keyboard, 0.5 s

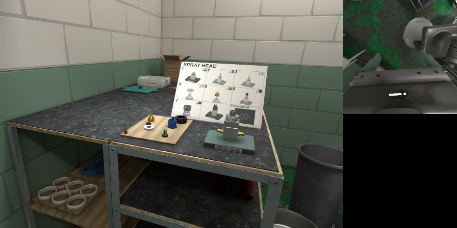R 183 26 147, 0 100 0, 82 0 57, 110. Base. Camera 1237, 1 30 96, 100 -3 0

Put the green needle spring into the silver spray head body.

> a1 s1 B 48 143 -12.2
